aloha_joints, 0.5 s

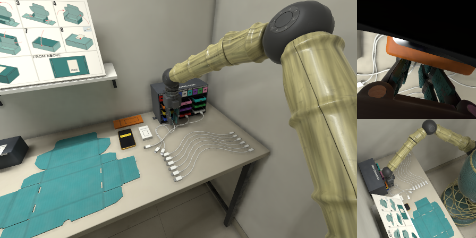R joints 126 3 39 78 -37 -61 17, 840 58 52, 0 0 -100, 44 -90 0, 22. Torso joints 484. Base. Camera 139 3 531, 83 3 -56, 3 -100 0
[2.193, 0.047, 0.672, 1.366, -0.646, -1.065, 0.297, 0.19, 0.484, 0.000, 0.000, 0.000]

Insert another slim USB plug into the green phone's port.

[2.308, 0.134, 0.640, 1.550, -0.649, -1.016, 0.380, 0.19, 0.485, 0.000, 0.000, 0.000]
